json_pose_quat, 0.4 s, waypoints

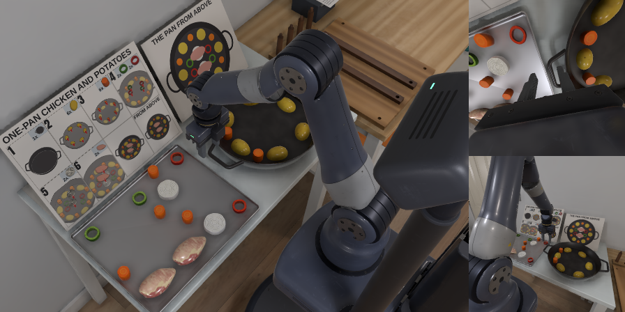R 491 28 954, 0 0 -100, 1 -100 0, 42. Base. Camera -68 578 2072, 36 -42 -83, -75 -66 1
{"arm": {"position": [0.491, 0.028, 0.954], "rotation": [0.001, -1.000, -0.004, 0.000], "gripper": 0.042}, "base": [0.000, 0.000, 0.000]}

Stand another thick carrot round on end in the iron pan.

{"arm": {"position": [0.584, 0.149, 0.931], "rotation": [0.003, -1.000, -0.004, -0.001]}}
